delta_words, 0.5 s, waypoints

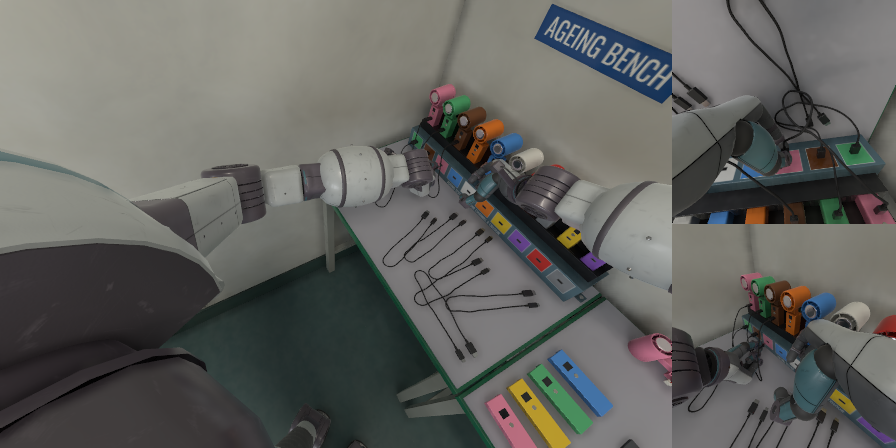R 358 606 530, -42 87 27, 53 0 85, 32, tips 23 22 137, 24 95 139, 9 54 93. L 320 691 698, 62 17 77, 1 -98 21, 0, tips 21 -48 152, 24 -71 154, 9 -56 79. Base. Camera 743, 0 82 57, 100 0 0

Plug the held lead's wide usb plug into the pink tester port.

R right 0 open 1t500500500i500499500m500500500 L right 8 away 6 tipnear 1 ccw 1t501486495i502514495m500500500 B500500500
